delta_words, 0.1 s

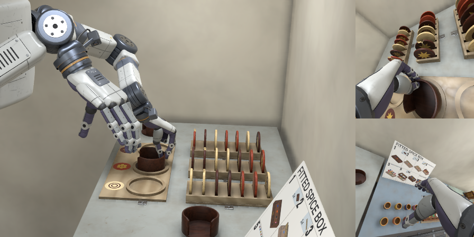R -123 374 937, 0 100 0, 90 0 -44, 96, tips 15 -12 123, 21 106 124, 4 106 125, -13 107 122, -28 104 102. L -31 662 1528, -3 100 -2, -87 -4 -49, 0, tips 15 -41 124, 24 -53 126, 7 -56 125, -10 -42 56, -22 -42 51. Base. Camera 1511, 1 33 94, 100 -2 0

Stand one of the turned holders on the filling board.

R right 0 L right 1 down 3 tipnear 1 tipleft 2t502486495i498509497m499506497r500500500l501500500
